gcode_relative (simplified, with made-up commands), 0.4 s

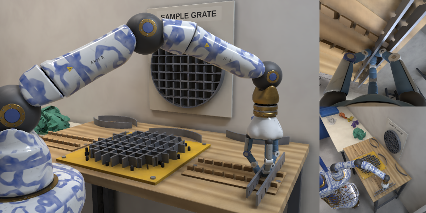R 486 -424 30, 0 0 -100, 0 -100 0, 7, tips 0 -12 148, 9 6 148, -9 6 148. Base. Camera -335 -613 354, 84 52 -18, 53 -85 -2

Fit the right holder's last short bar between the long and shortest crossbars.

G91 G1 X0.0 Y0.0 Z0.0 A0.0 B0.0 C0.0 S35.6
M100 (thumb) 0.0 32.8 -21.3
M100 (index) -35.6 -21.5 -31.7
M100 (middle) 32.3 -17.8 -33.7
